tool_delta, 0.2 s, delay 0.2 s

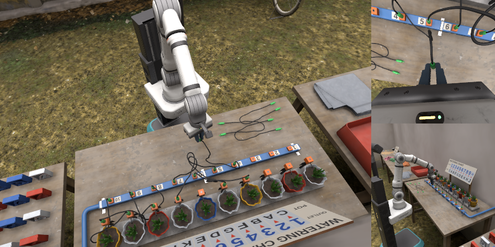R 23 787 404, 6 99 -8, -85 1 -52, 11. Base. Camera 969, -4 85 52, 100 5 0

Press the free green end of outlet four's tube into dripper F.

R585565500501539496489 B500500500
